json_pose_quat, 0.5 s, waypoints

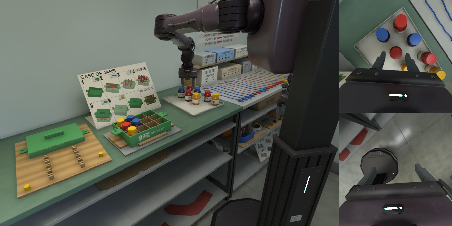R 286 -245 804, 0 0 -100, 0 -100 0, 110. L 620 244 913, 33 -9 -94, -26 -97 0, 55. Base. Camera -658 542 1349, 89 -12 -43, -15 -99 -4
{"right": {"position": [0.286, -0.245, 0.804], "rotation": [0.001, 1.000, 0.000, -0.001], "gripper": 0.110}, "left": {"position": [0.620, 0.244, 0.913], "rotation": [0.023, 0.977, -0.127, 0.170], "gripper": 0.055}, "base": [0.000, 0.000, 0.000]}

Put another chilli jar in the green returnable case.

{"right": {"position": [0.285, -0.245, 0.804], "rotation": [0.000, 1.000, 0.000, -0.001]}, "left": {"position": [0.624, 0.241, 0.912], "rotation": [0.022, 0.976, -0.124, 0.175]}}
